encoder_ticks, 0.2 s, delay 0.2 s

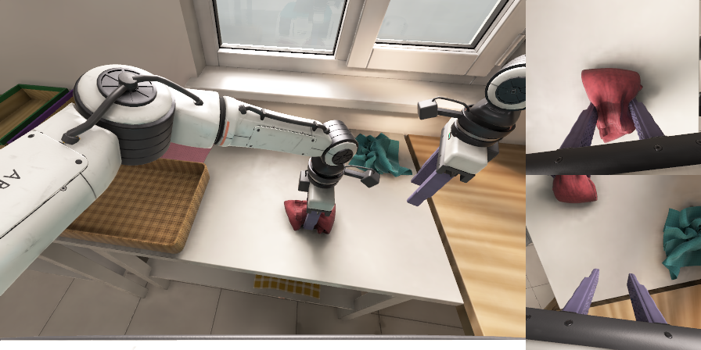R joints 98 68 -103 108 91 -83 -21, 427 -350 882, 0 0 -100, 86 -50 0, 52. L joints 89 -15 -115 65 100 -67 -22, 421 -123 774, 0 0 -100, -98 17 0, 52. Torso joints 336. Base. Head 0 52. Camera 145 0 1298, 62 0 -79, 0 -100 0
3163,2824,872,3272,3083,1100,1812,52,3057,1881,741,2790,3183,1283,1799,52,336,0,0,2048,2048,2640

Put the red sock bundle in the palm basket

3163,2824,872,3271,3083,1099,1812,52,3054,1875,741,2785,3181,1283,1800,37,336,0,0,2048,2047,2640
